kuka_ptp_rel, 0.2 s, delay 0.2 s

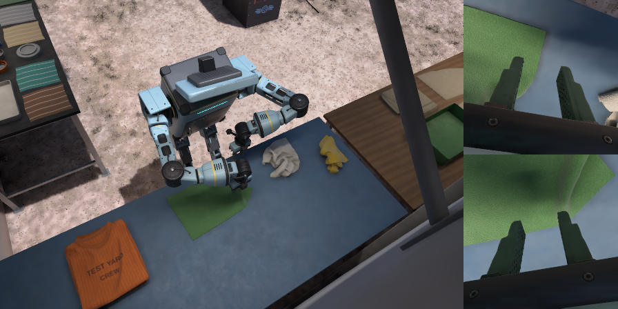R joints 105 18 -87 89 84 -93 70, 496 -50 928, -3 -4 -100, -3 100 -4, 37. L joints 117 27 -108 133 81 -73 109, 310 75 905, 1 -5 -100, -6 100 -5, 38. Torso joints 443. Base. Camera 1053 -530 2323, -45 34 -83, 53 85 6

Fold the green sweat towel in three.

R: PTP_REL {A1 -1.50, A2 -6.62, A3 -0.58, A4 -8.99, A5 -0.99, A6 0.67, A7 -1.77}
L: PTP_REL {A1 -2.03, A2 -1.89, A3 -0.86, A4 -1.37, A5 -2.39, A6 0.56, A7 1.19}
